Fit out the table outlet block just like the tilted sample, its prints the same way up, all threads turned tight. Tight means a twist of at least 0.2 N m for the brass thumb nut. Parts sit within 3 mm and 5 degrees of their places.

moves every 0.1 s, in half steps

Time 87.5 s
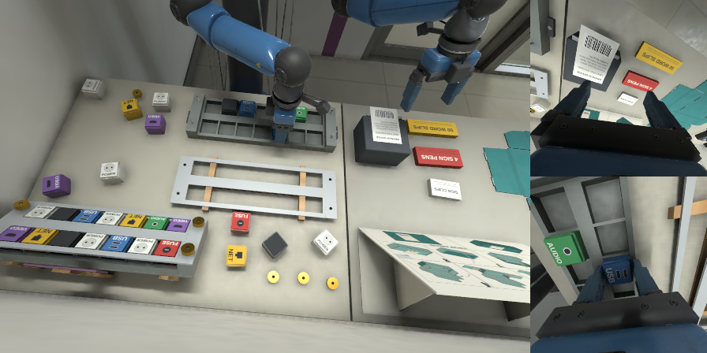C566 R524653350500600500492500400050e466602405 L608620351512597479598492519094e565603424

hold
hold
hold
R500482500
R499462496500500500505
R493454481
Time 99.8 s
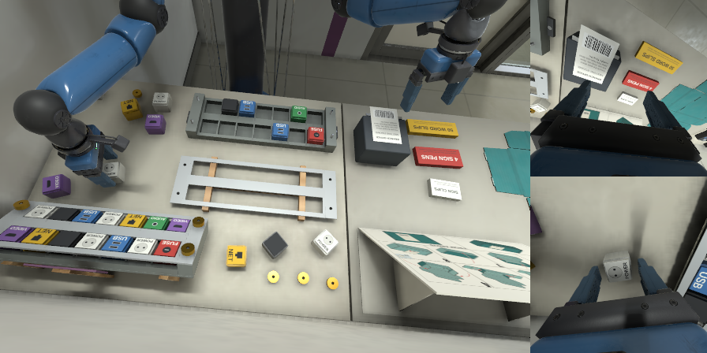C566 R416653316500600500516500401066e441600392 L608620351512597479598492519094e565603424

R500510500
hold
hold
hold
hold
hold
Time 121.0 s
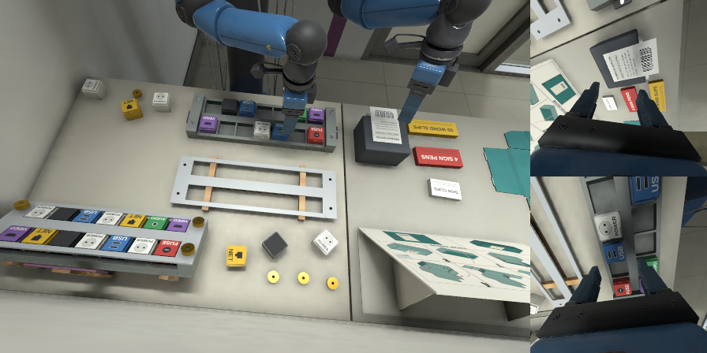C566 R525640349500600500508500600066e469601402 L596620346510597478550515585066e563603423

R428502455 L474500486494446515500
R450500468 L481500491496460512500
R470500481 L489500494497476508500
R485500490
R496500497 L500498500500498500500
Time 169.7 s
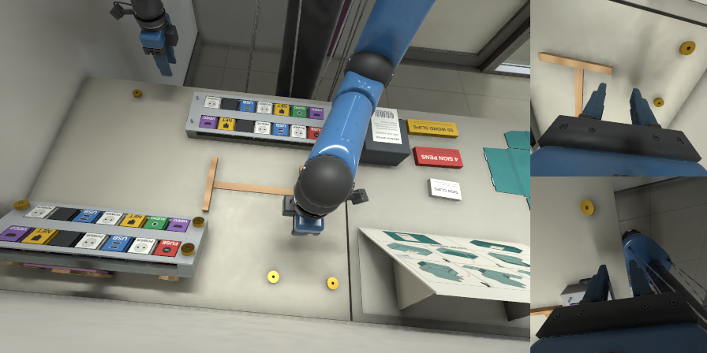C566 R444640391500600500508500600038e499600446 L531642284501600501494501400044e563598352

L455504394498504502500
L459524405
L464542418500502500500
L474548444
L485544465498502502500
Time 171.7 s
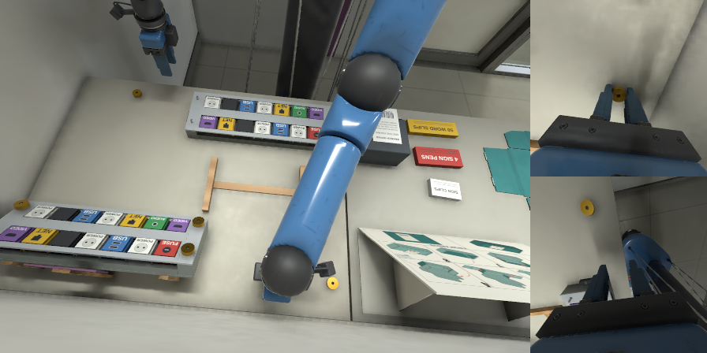C566 R444640391500600500508500600038e499600446 L518659255500600500490500400024e551579325

hold
hold
hold
L499480504
L495458509
L484440526
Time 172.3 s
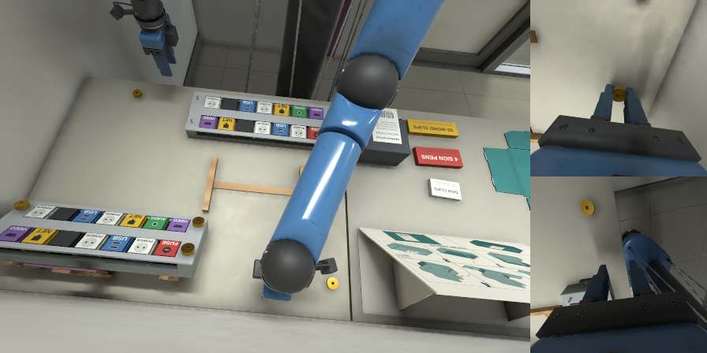C566 R444640391500600500508500600038e499600446 L518655256500600500491500400023e552581327

L473430547
L459440573
L448460591
L443482601
L440494602
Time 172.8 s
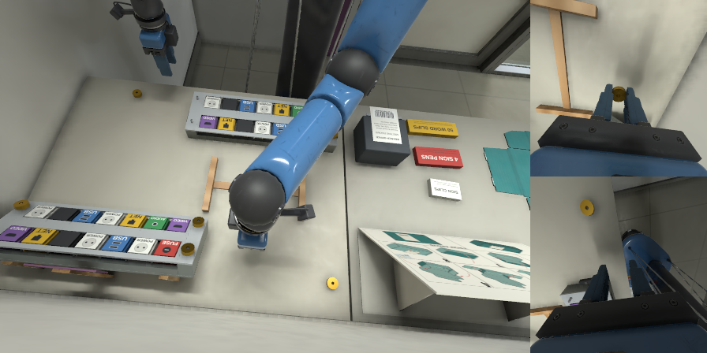C566 R444640391500600500508500600038e499600446 L506642276500600500491500400023e551591342

L440500604
L440502604
L440502604
L440500604
L442500605
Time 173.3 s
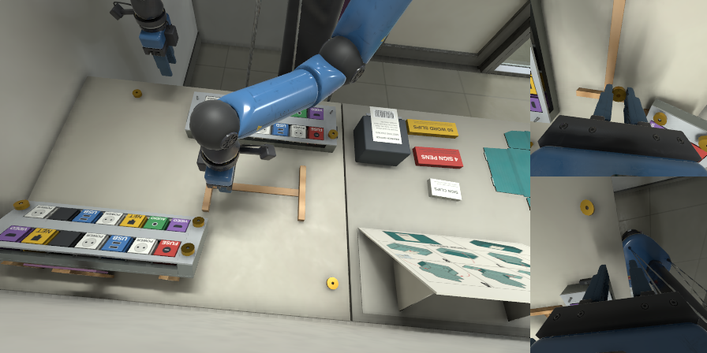C566 R444640391500600500508500600038e499600446 L488642308500600500491500400023e549596357

L440500602
L440500602
L440498602
L440500602
L443500601
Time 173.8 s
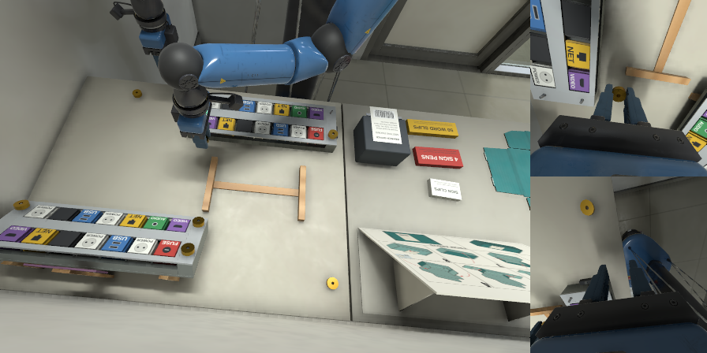C566 R444640391500600500508500600038e499600446 L472642337500600500491500400023e545597367

L448502591
L454504578
L468512554
L481516532
L492512515
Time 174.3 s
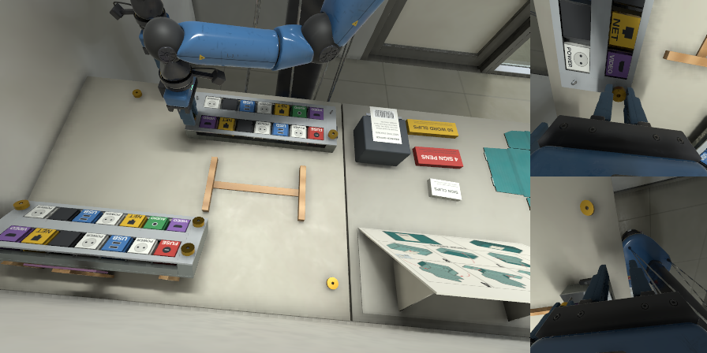C566 R444640391500600500508500600038e499600446 L463645353500600500490500400023e540596372

hold
hold
hold
L500502500
L500504500
L502506498
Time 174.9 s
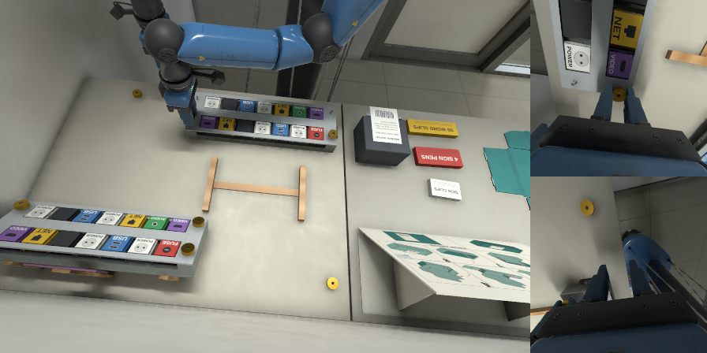C566 R444640391500600500508500600038e499600446 L463645353500600500491500400023e540596372

L502506498
L500504500
hold
hold
hold
L500502500
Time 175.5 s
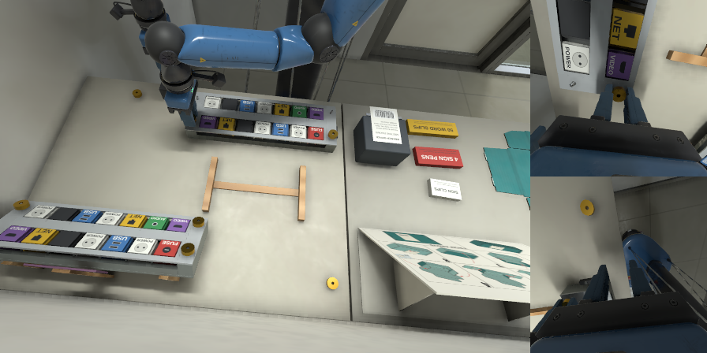C566 R444640391500600500508500600038e499600446 L463647353500600500490500400023e540596373

L500506500500500500511
hold
L500502500
hold
hold
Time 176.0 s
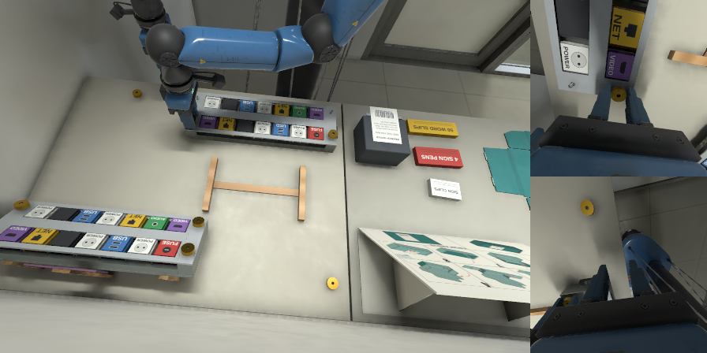C566 R444640391500600500508500600038e499600446 L463648353500600500490500400034e540596373

hold
hold
hold
L500484500
L502468500
L500464500
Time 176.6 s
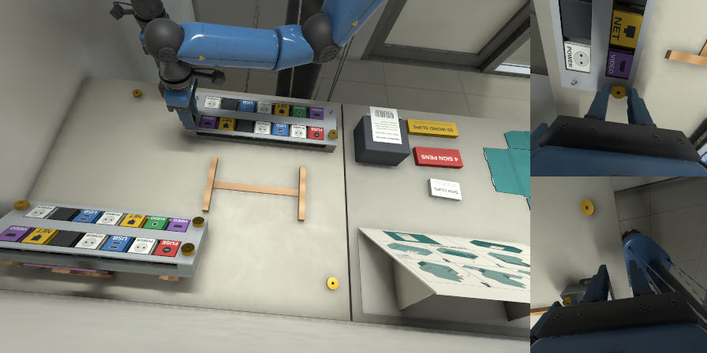C566 R444640391500600500508500600038e499600446 L463644353500600500490500400034e540596372

L500472500
L500484500
hold
hold
hold
B496506500
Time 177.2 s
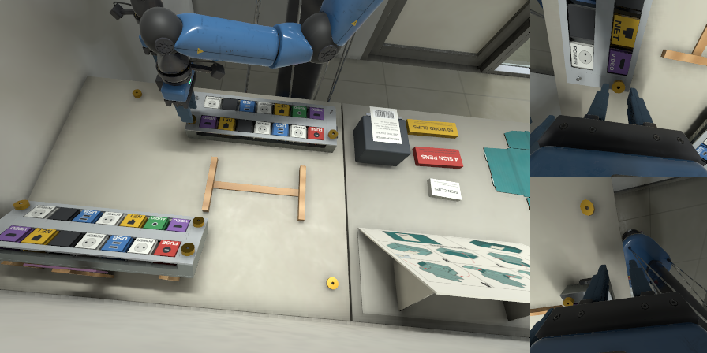C566 R444640391500600500508500600038e499600446 L463640353500600500490500400034e539595372

B489516500
B482526500
B479531500
B479531500
B484525500
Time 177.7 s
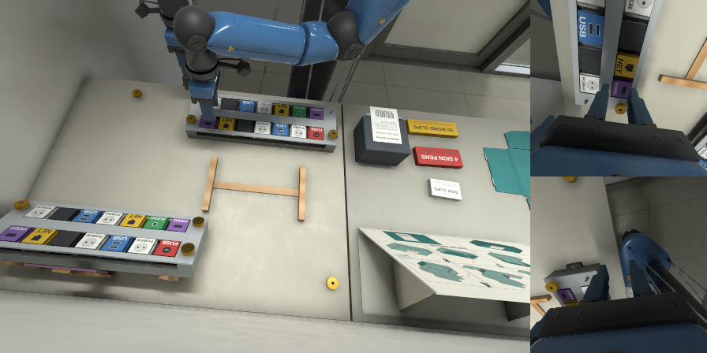C566 R458640394500600500508500600038e515600449 L477640355500600500490500400034e555595375

B491514500
hold
hold
L492502499
hold
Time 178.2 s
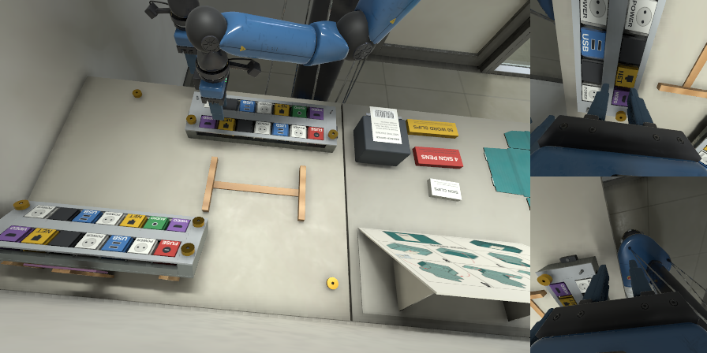C566 R464640394500600500508500600038e518600450 L482640356500600500490500400034e559595376

hold
hold
hold
hold
hold
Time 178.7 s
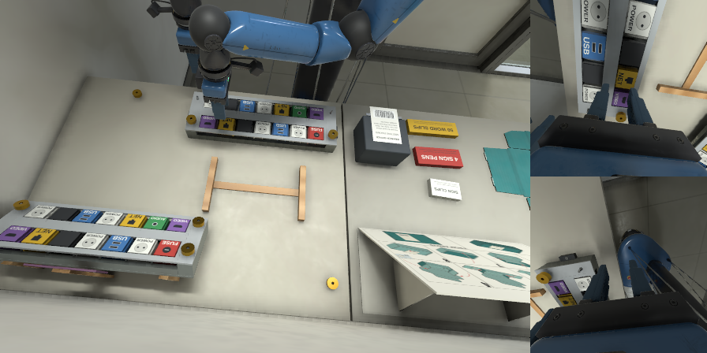C566 R465640395500600500508500600038e519600450 L483640356500600500490500400034e560595376

L498500500
L506498499500496500506
L516498498500488500500
L533500497500472500500
L553500494500452500500
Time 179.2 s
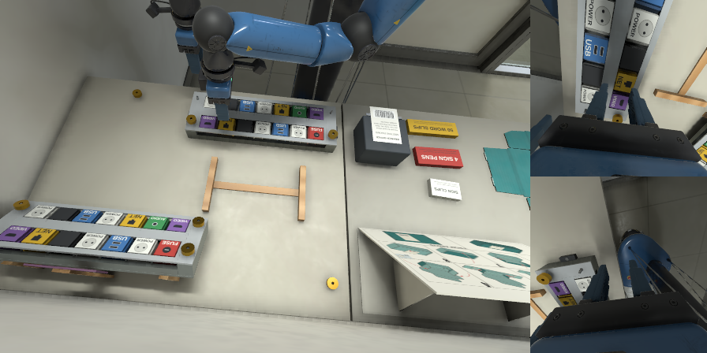C566 R464640395500600500508500600038e519600450 L487640356500600500502500400040e562597376

L574502491500436500500
L589500487500424500500
L595500486500416500500
L597500488500414498500
L597500488500414498500
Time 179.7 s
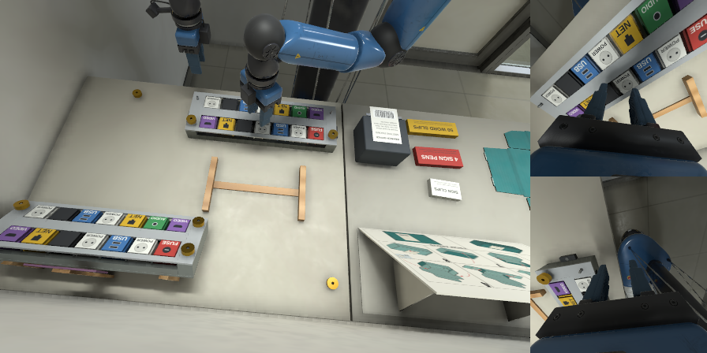C566 R464640394500600500508500600038e519600450 L511640352500600500568500427040e583603380

L595502486500414500500
L595502486500414500500
L597500488500414498500
L597500488500414498500
L595500486500414498500
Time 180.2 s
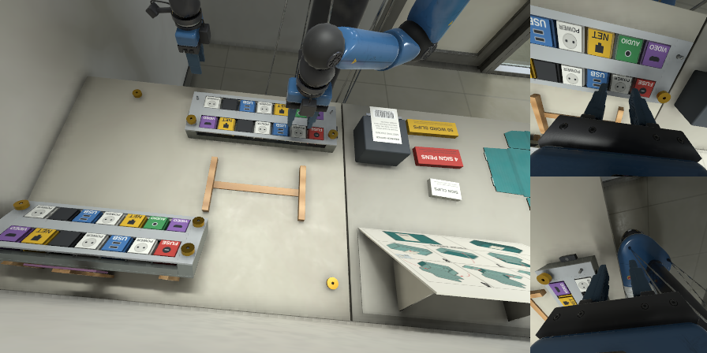C566 R464640394500600500508500600038e519600450 L537640349499600500600501501040e603604389

L591500487500418498500
L582502490500428500500
L564504491500442500500
L541508494500462498500
L523510495498480498500
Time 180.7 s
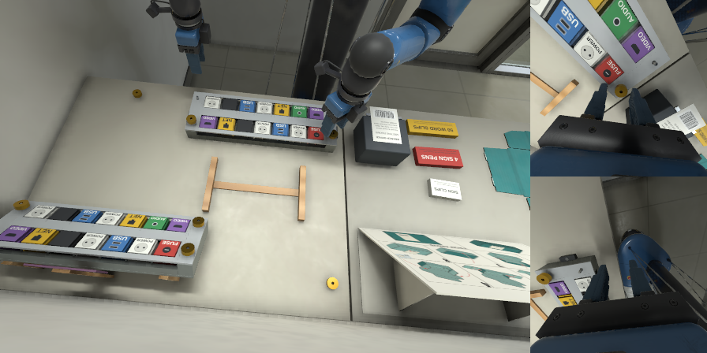C566 R464640395500600500508500600038e519600450 L556641346499600501583500556040e612602400

L508506497498492498500
hold
L500500500500500500500
hold
hold
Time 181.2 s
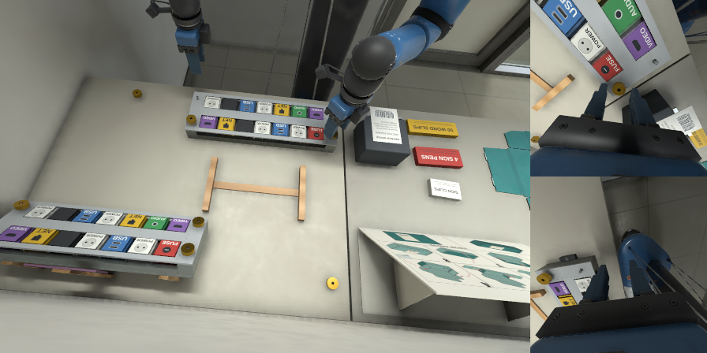C566 R464640395500600500508500600038e519600450 L558642346500600500579500561040e613602401

R500500486500492500503 L500508500
R498500469500480500500 L502518500
R497500441500462500500 L502524498
R496500415500446500500 L500522498
R495500394500432500500 L498514500
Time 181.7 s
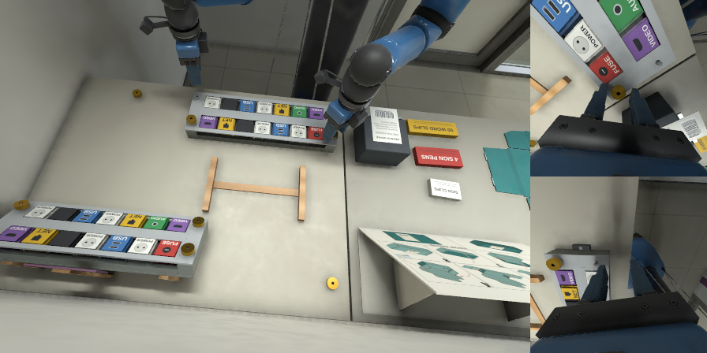C566 R464640382499600501480499598041e509603444 L559646345500600500579500561040e613601402

R495500384500426498500 L498508500500500500473
R496500388500428498500
R496500404498438500500
R498506433498458500500 L502500500
R498510461498474500500
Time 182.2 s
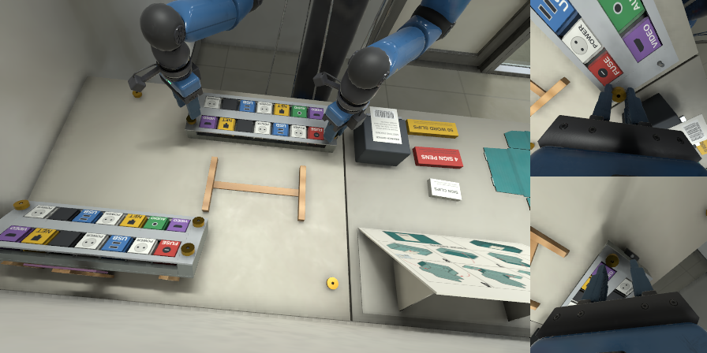C566 R463641355500600501428499570041e496604424 L559648345500600500579500561025e614601402

R498508484498488500500
hold
hold
hold
hold
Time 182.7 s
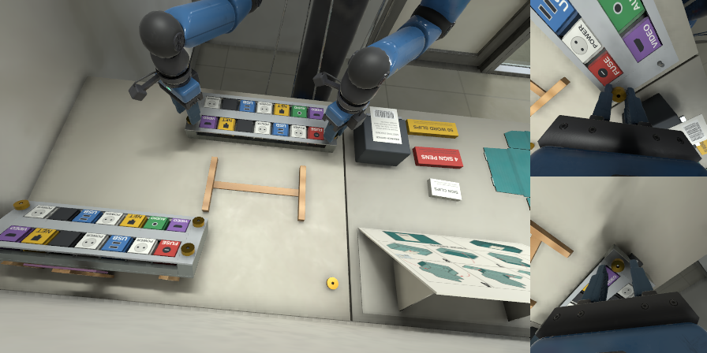C566 R462642353500600500425500566041e496604422 L559648345500600500579500561025e614601402

hold
R502500498
hold
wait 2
R500508500
R502516500
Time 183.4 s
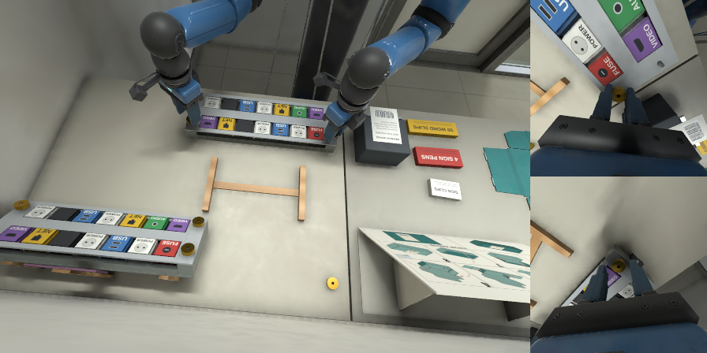C566 R463643353500600500425500566041e496604423 L559648345500600500579500561025e614601402

R502522500
R502522498
R500516500
R500508500
hold
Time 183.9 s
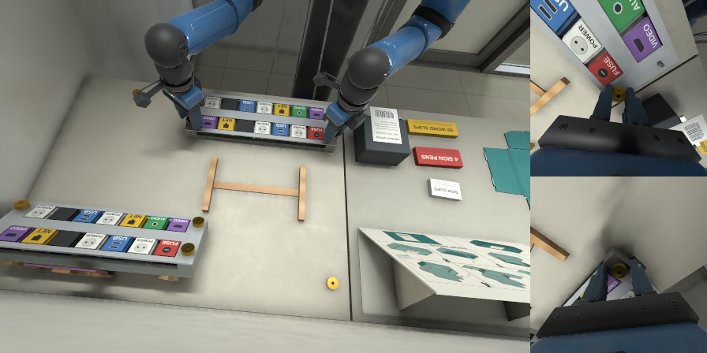C566 R463647353500600500425500566041e496604424 L559648345500600500579500561025e614601402

hold
R500498500500500500473
hold
R500500500
hold
hold
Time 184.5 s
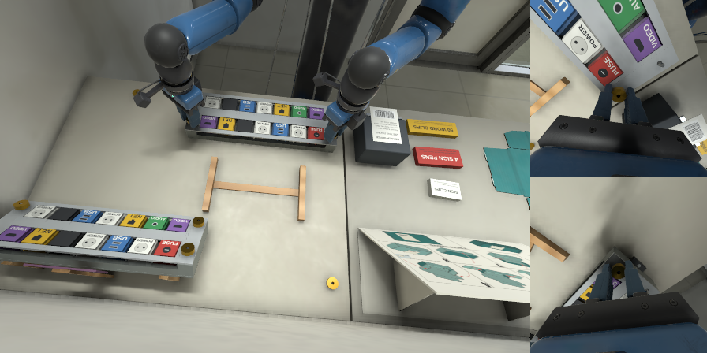C566 R463647353500600500425500566024e496604424 L559648345500600500579500561025e614601402

hold
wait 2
R502500500500548500500 L500500500500548500500
R502502500500596500500 L500500500500594500500
R502502500500612500500 L500500500500608502500
R502502498500614500500 L500500500500610502500
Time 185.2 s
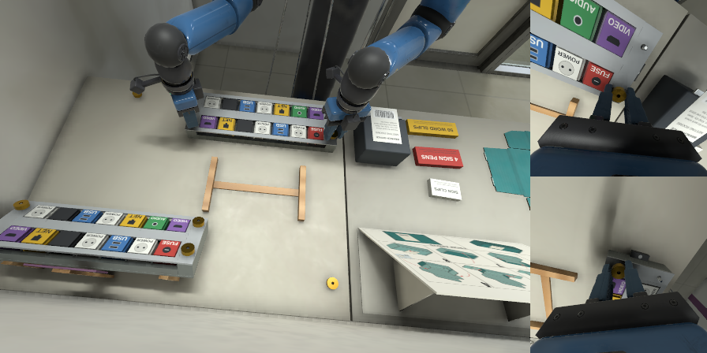C566 R463647353500600500462500593024e496604424 L559648346500600500598500520025e614601402

R502502498500614500500 L498500500500610500500
R502502498500614500500 L498500500500610500500
R500502498500614500500 L498500500500610500500
R500500498500614500500 L498500500500610500500
R500500498498614500500 L498500500500610500500
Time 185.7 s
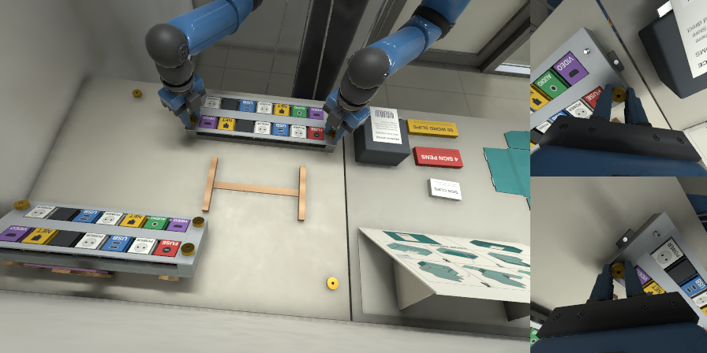C566 R463647353500600501564500577023e496604424 L559648345500600500566500425025e614601402

R500500498498614500500 L498500500500610500500
R501500496500614500500 L498500500500610502500
R501500496500614500500 L498500500500610502500
R501500496498614502500 L498500500500610500500
R500500498498614502500 L498500500500610500500
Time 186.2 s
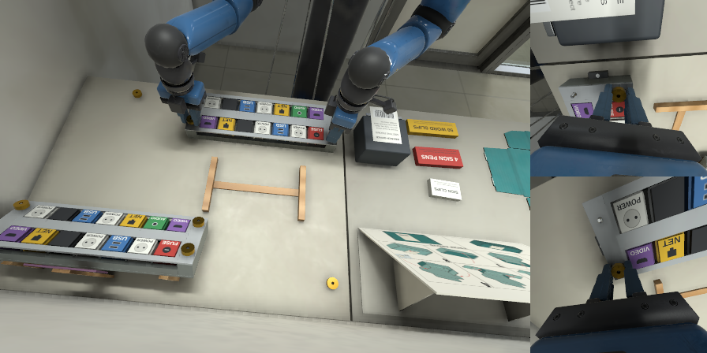C566 R463648353500600501595500468023e496604424 L559648345500600500458500409025e614601402

R500500498500614500500 L498500500500612500500
R500500498500614500500 L498500500500612500500
R500500498500614502500 L498500500500610500500
R500500498500614502500 L500500500500610500500
R500500498498614500500 L500500500500610500500
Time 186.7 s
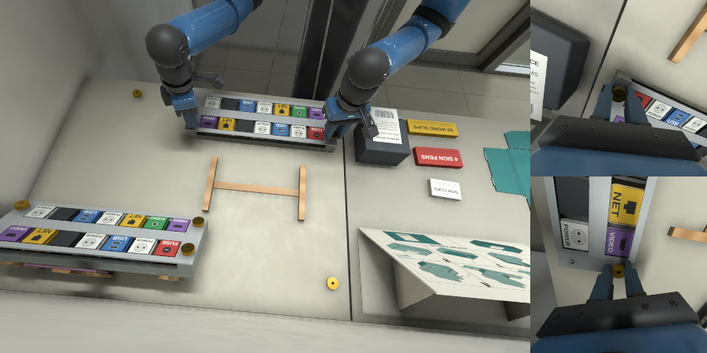C566 R463648353500600501516501401023e496604424 L559648345500600500400500493025e614601402

R498500498498614500500 L500500500500604500510
R498500498500614502500 L500500500500578500509
R498500498500614502500 L500500500500540500500
R500500498500612502500 L500500500500472500500
R500500498500614502500 L500500500500412500500
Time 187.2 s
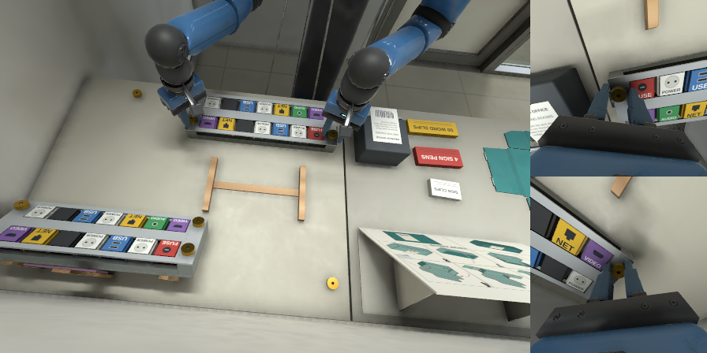C566 R463648353500600501420500440023e496604424 L559648345500600500407500538034e614601402

R500500498500614500500 L500500500502388500500
R500500498498608500511 L500500500502384500500
R500500498500580502500 L500500500500382500500
R500500498500540500500 L500500500500382500500
R500500498500472500500 L500500500500382500500
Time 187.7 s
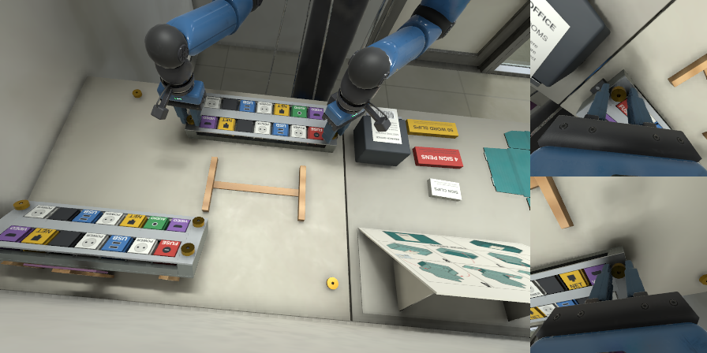C566 R463648353500600500401500516033e496604423 L559648346500600500425500434034e614601402

R500500500500412500500 L500500500500384498500
R500500500500388500500 L500500500500384498500
R500500500500384500500 L500500500500382500500
R500500500500382500500 L500498500500382500500
R500500502500382500500 L500498500500384500500
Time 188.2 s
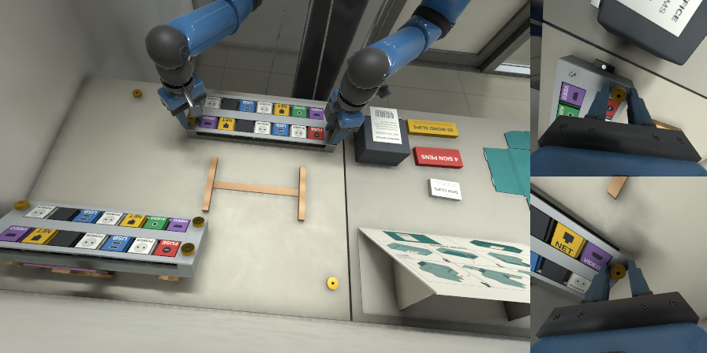C566 R463648353500600500432500426034e496604423 L559648345500600500526500404034e614601402

R500500502500384500500 L500500500500384500500
R500500500500384498500 L500500500500382500500
R500500500500384498500 L500500500500384500500
R500500500500382500500 L500500500500384500500
R500498500500382500500 L500500500500382500500
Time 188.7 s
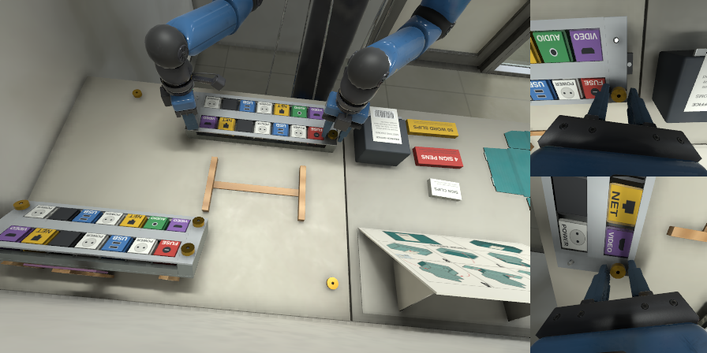C566 R463648353500600500526500403034e496604424 L559648345500600500595500470034e614601402

R500498500500384500500 L500500500500382500500
R500500500500384500500 L500500500500384500500
R500500500500382500500 L500500500500384500500
R500500500500382500500 L500498500500384500500
R500500500500384500500 L500498500500382500500
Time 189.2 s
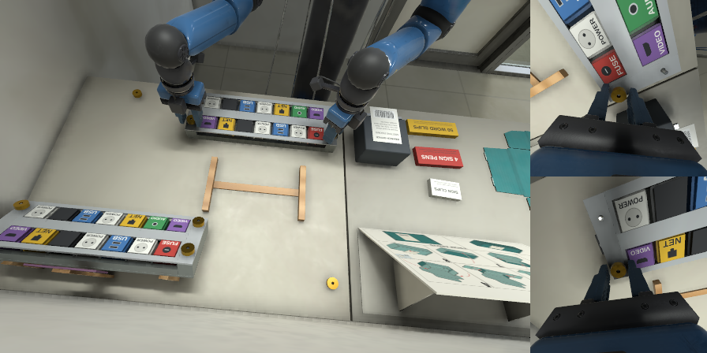C566 R463648353500600500600500493034e496604424 L559648345500600500560500580034e614601402

R500500500500384500500 L500500500500382500500
R500500500500384500500 L500500500500390500479
R500500500500384500500 L500500500500420500500
R500498500500382500500 L500500500500460500500
R500498500500382500500 L500500500500526500500
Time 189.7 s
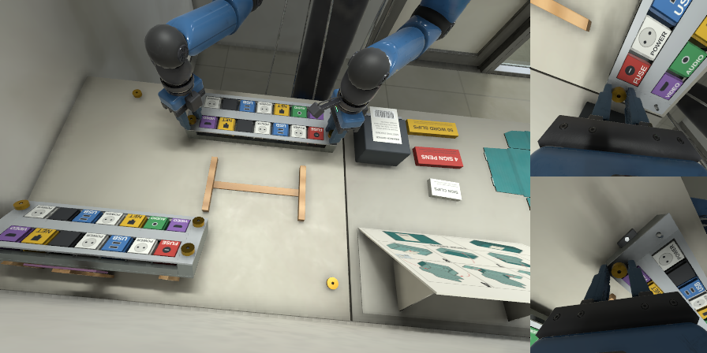C566 R463648353500600500551500586034e496604424 L559648345500600501482499598025e614601402

R500500500500384500500 L500500500500586500500
R500500500500384500500 L500500500500614500500
R500500500500388500479 L500500500500618502500
R500500500500418500500 L500500500500616502500
R500500500500460500500 L500500500500616500500
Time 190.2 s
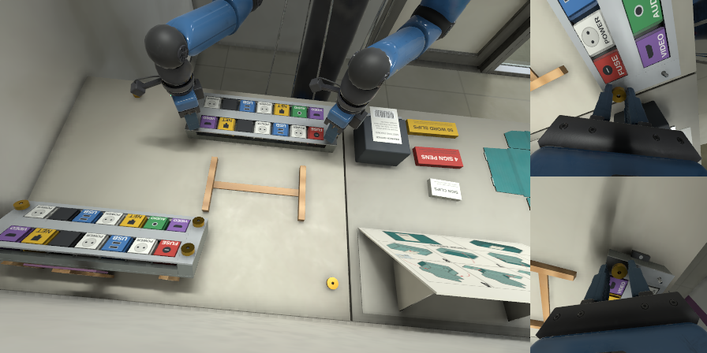C566 R463648353500600500454500589034e496604423 L559648346500600501572500570025e614601402

R500500500500528500500 L500500500498618500500
R500500500500588502500 L500500500500618500500
R500500498500612502500 L500500500500616500500
R500500498498618500500 L498500500500616502500
R500500498498618500500 L498500500500618500500
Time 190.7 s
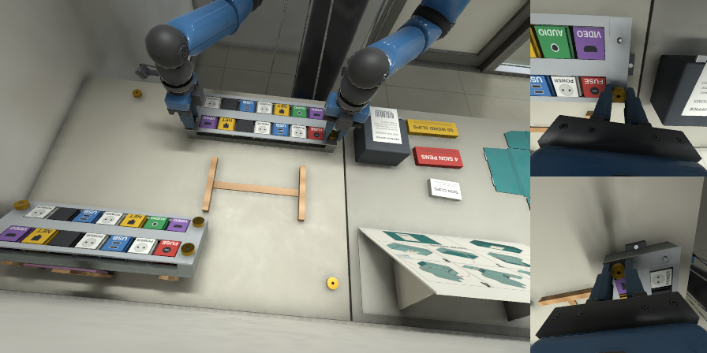C566 R463648353500600500524500597024e496604424 L559648346500600500594500466025e614601402

R500500498500618500500 L498500500500618500500
R500500498500620500500 L498500500502618500500
R500500498498620500500 L498500500500616500500
R500500498498618500500 L498500500500616502500
R500500498500616500500 L498500500500618502500
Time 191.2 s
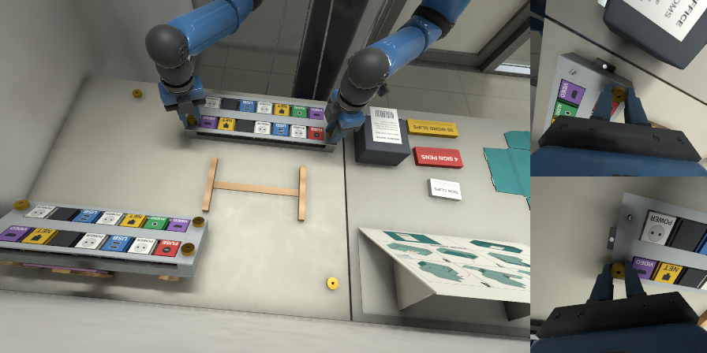C566 R463648353500600500595500531023e496604424 L559648345500600500521500402025e614601402

R500500498500616500500 L498500500500618500500
R500500498500616502500 L498500500500616500500
R500500498500616502500 L498500500500616500500
R500500498500618500500 L500500500500618500500
R500500498500618500500 L500500500500618500500
